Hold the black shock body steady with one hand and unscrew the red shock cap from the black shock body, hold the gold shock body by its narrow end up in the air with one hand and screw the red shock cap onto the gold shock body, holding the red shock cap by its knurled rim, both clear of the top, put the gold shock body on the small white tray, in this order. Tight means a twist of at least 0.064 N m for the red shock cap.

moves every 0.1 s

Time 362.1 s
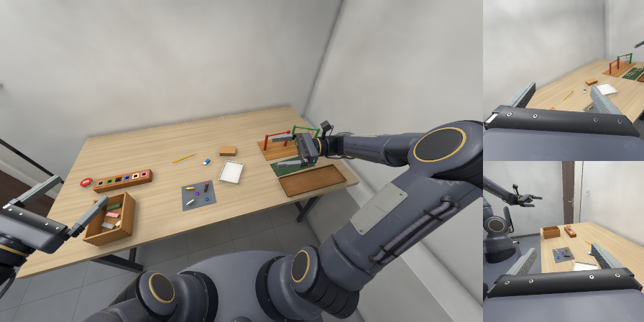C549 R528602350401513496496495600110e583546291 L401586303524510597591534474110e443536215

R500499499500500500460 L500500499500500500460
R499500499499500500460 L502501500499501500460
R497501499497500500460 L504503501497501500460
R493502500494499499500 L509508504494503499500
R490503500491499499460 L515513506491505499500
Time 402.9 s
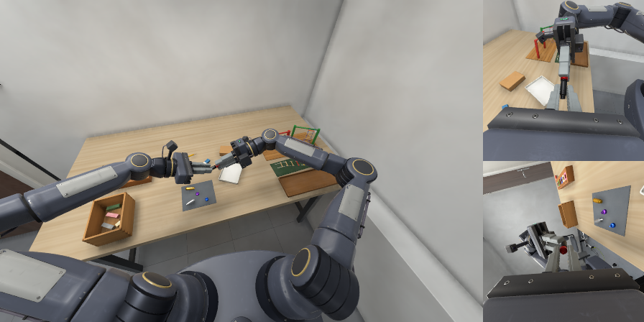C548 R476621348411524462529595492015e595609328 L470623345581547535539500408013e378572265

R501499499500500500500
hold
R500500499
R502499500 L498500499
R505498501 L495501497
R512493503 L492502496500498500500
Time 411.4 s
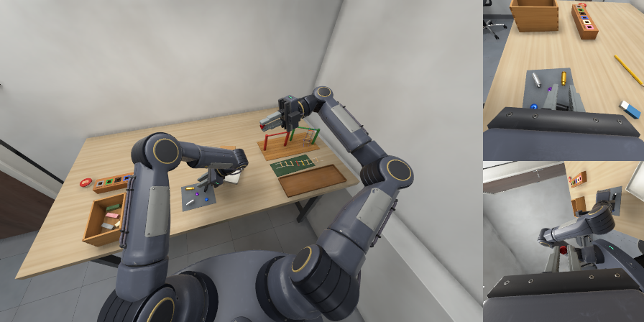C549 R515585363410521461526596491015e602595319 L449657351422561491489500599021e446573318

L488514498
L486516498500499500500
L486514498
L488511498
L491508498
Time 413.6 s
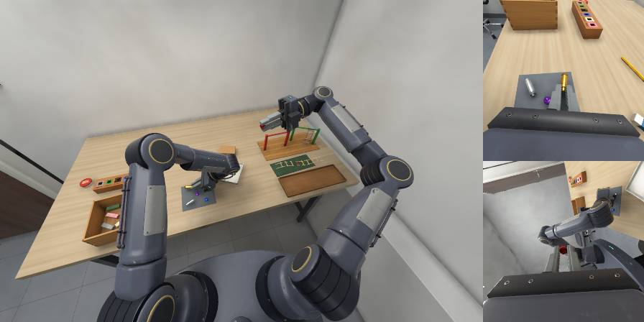C549 R515585363410521461526596491015e602595319 L441662351421561493491500600008e442573318

L500479500500511501500
L500481500500515501500
L501484500500518502500
L502486500500520502500
L502486500500520501500
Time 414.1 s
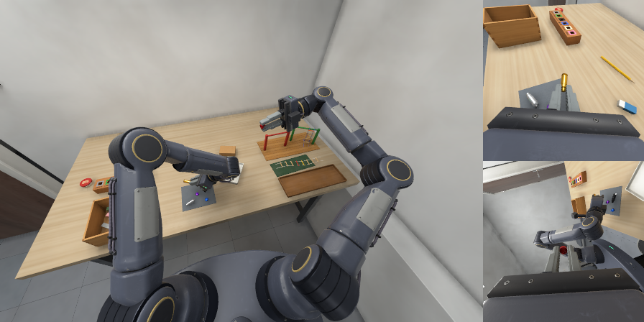C549 R516585363410521461526596491015e602595319 L442653351421559514518500598008e441564312

L502486500501519501500
L502487500501520501500
L502488500500520501500
L502488500500520501500
L503488500501519501500
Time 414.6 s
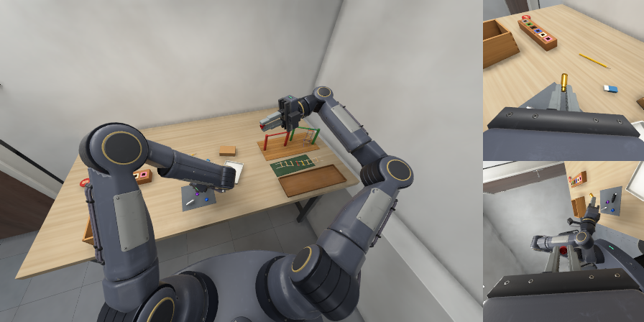C549 R515585363410521461526596491015e602595319 L443647352430558542551500586008e437555304

L503489500502519501500
L503489500501520501500
L503489499501520501500
L504488499501520501500
L505489499501520501500
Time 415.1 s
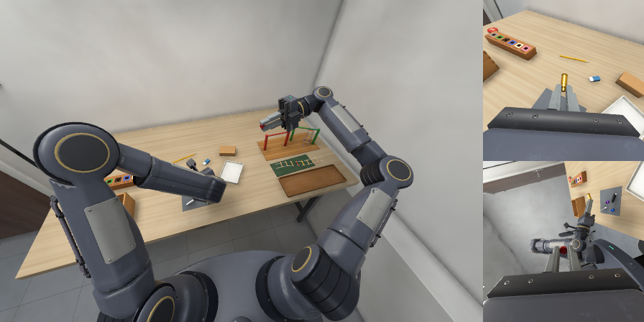C549 R516585363410521461526596491015e602595319 L445641352448555565578500563008e431548294

L505490499501520500500
L504490499502520500500
L505491498502520500500
L505491498501519500500
L505491498501520500500
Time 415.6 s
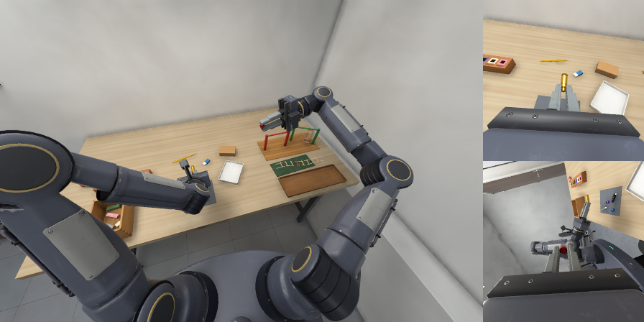C549 R516585363410521461526596491015e602595319 L448636352473554580595500532008e422543282

L505491498502520500500
L505492497502520500500
L505492497502519500500
L506492497502519500500
L506492496502520500500
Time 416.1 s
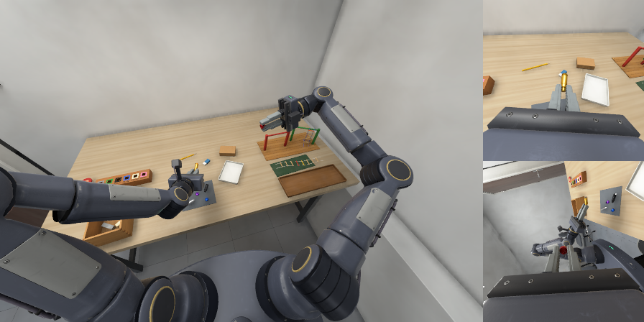C549 R516585363410521461526596491015e602595319 L451632351502551586600500498008e415540269

L506492496501520500500
L506493495501520499500
R498501498499501500500 L506493495502521499500
R495504497498501499500 L506494495502521499500
R491507496496501498500 L505494495501519500500
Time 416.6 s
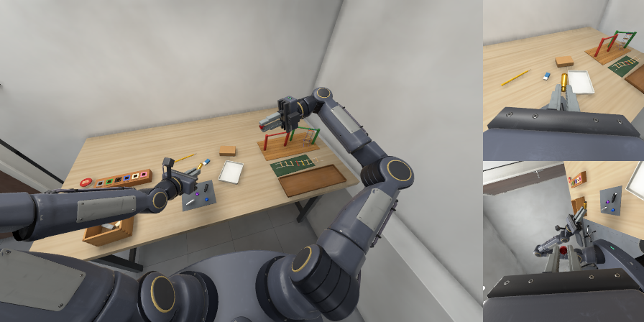C549 R515586363410521461527596489015e603595319 L454629349533549581593499462008e407541259

R488510496495501498500 L504496496501515500500
R486513495494501497500 L504497496501513500500
R483516493492502497500 L505497496501514499500
R475522490489503495500 L504496495501516499500
R468530489486504494500 L503494494502518498500e427584492
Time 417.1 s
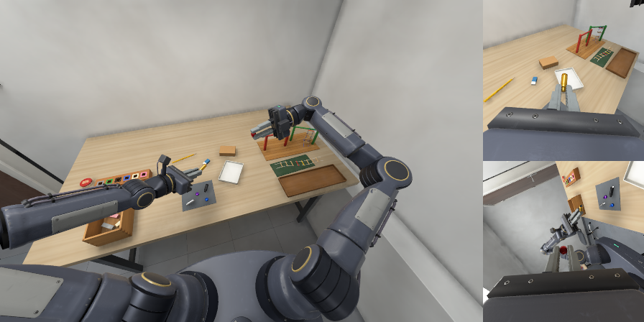C549 R507594360410521461531592476015e603596319 L457628347553548569580499439008e385557254

R464534488484504493500 L502493494502519498500e439590497
R465534488484504493500 L504493493502520498500e459580503
R466533487484504493500 L506495493502521499500
R466533487485504493500 L507496493501520499500
R467531488486503494500 L509496494501518499500
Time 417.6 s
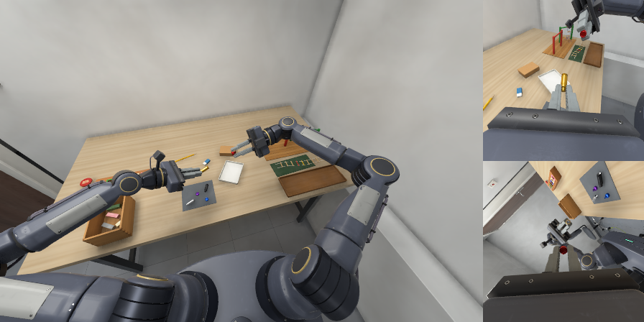C549 R488611354410521461539577449015e599600324 L459625345575545549554500416008e365596256

R471526489488503495500 L511495496500515499500
R477519491491502496500 L513496500500510499500
R483513493495502497500 L514496502500506500500
R490506495498501498500 L511497502e503500513
R495502496 L508497502
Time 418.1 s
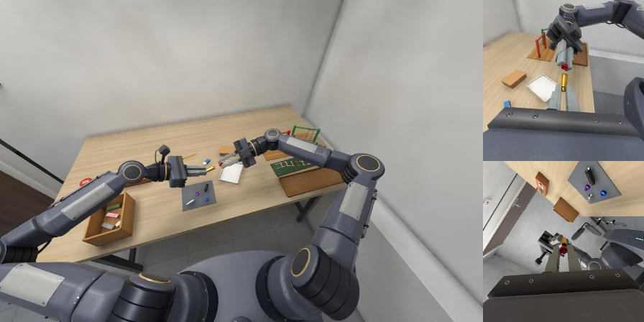C549 R480622349410521462541566437015e597603326 L468624344583544535539500408008e367603265

R498500498500500500500
hold
hold
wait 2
R501499500
R502499500 L501499499
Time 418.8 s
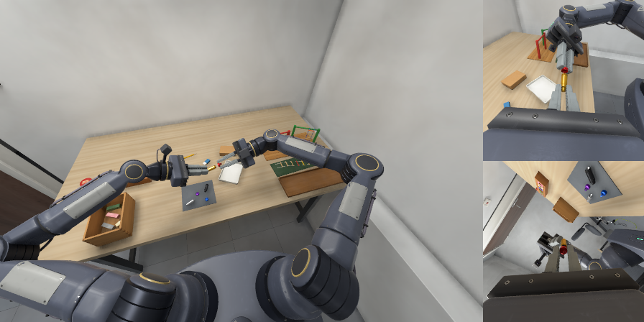C549 R476621350410521461542566438015e593602328 L465623345582544536540500408008e365602265

hold
hold
hold
R500500499503499501500
R500500499506499503500
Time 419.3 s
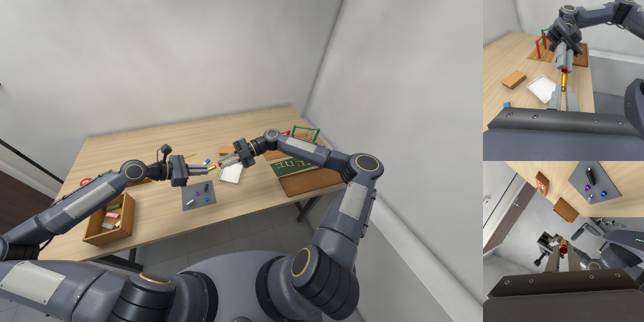C549 R477621350410521461542568440015e594602328 L466623345582544536540500408008e365602266

R500499498511498505500
R500499498515497506500
R499499498518496507500
R499500499518496508500
R499500499518496508500
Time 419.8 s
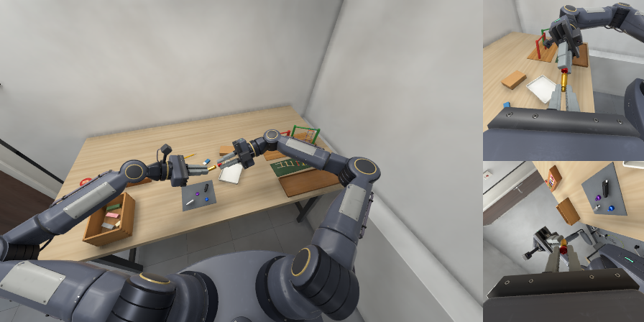C549 R479622349410521463535586463015e597608327 L469624345583544535539500408008e368603266

R499500498518496507500
R499499498518496507500
R500500498518497507500
R500500498517496508500
R499499498517496507500e498523502 Le500501501
